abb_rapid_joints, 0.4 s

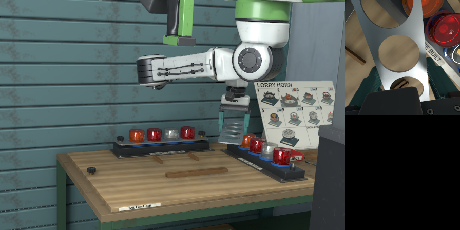R joints -33 80 91 113 -80 -93 -45, 686 -161 131, 0 0 -100, -57 -82 0, 77. Torso joints 483. Base. Camera -745 737 511, 89 -41 -20, -41 -91 5
MoveAbsJ [-33.0,79.6,91.5,113.2,-79.7,-93.0,-45.4], vmax, fine, tool0;
g_MoveTo 76.7;
Set_torso [483.5];
Set_base [0.0,0.0,0.0];

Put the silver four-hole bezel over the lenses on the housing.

MoveAbsJ [-25.3,77.6,90.1,112.8,-78.6,-94.4,-69.2], vmax, fine, tool0;
g_MoveTo 66.4;
Set_base [0.2,0.1,0.0];
